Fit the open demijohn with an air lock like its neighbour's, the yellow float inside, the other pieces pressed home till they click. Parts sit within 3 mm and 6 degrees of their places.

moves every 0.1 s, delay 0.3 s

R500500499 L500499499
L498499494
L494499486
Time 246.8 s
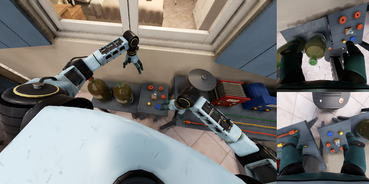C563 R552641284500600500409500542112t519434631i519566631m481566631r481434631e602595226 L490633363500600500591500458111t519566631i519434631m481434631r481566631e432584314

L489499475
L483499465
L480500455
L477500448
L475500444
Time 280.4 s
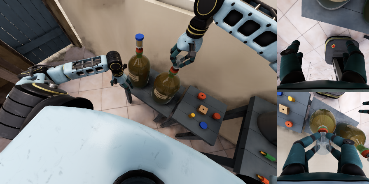C563 R548581327500600502402499522012t519487630i519515630m481516631r481485630e594538266 L473633325500600500591500458111t519566631i519434631m481434631r481566631e401578299

Rt499509497i500487495m500486495r500513495
R500498498t499507497i500489496m500489496r500511496
hold
R500498499e499497500
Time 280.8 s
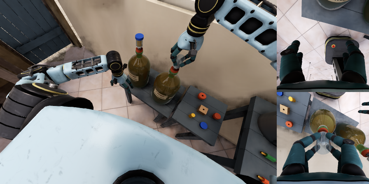C563 R548580327499600502402499522012t519487631i519515631m481517631r481484631e594537265 L473633325500600500591500458111t519566631i519434631m481434631r481566631e401578298

R500492499e498493500
R500485499
R500476498
R500471498
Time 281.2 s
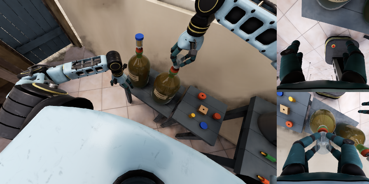C563 R548579327500600502402499522013t519486630i519515631m481517631r481484631e594536265 L473633324500600500591500458111t519566631i519434631m481434631r481566631e401578298

R501472498
R500478499
R500486499
R500493499
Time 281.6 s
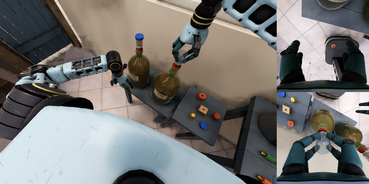C563 R548571327499600502402499522013t519486630i519515631m481517631r481484631e593532265 L473633324500600500591500458111t519566631i519434631m481434631r481566631e401578298

hold
hold
hold
R501513499
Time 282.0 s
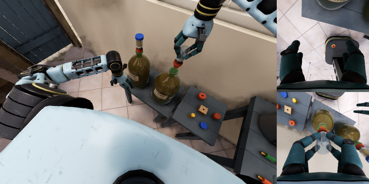C563 R548568327499600502402499522013t519486630i519515631m481517631r481484631e592531265 L473633324500600500591500458111t519566631i519434631m481434631r481566631e401578298

R500525499
R501531499
R500526498
R501520498t499509497i500487495m500487495r500512495
R500514498t499507498i500489496m500488496r500511496
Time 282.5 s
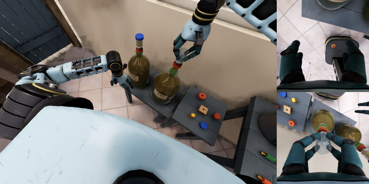C563 R548574327500600502402499522013t519486630i519515631m481517631r481484631e593534265 L473633324500600500591500458111t519566631i519434631m481434631r481566631e401578298

R500509499
R501505499
hold
hold
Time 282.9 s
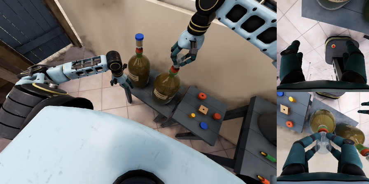C563 R548579327500600502402499522013t519486631i519515631m481517631r481484631e594537265 L473633324500600500591500458111t519566631i519434631m481434631r481566631e401578298

hold
Rm500489496r500510496
Rt499501499i500496498m500495498r500504498
Rt499489500i500509500m500508500r500491500
Rt499481500i500518500m500516500r500483500
Rt500481500i500519500m500517500r500482500
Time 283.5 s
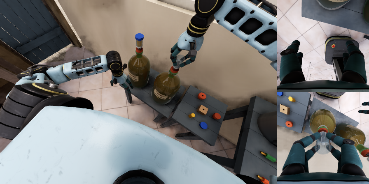C563 R548580327500600502402499522013t519486631i519515631m481517631r481484631e594537265 L473633325500600500591500458111t519566631i519434631m481434631r481566631e401578298

Rt500488500r500487500
Rt500496500i500506500m500506500r500494500
Rm500502500
hold
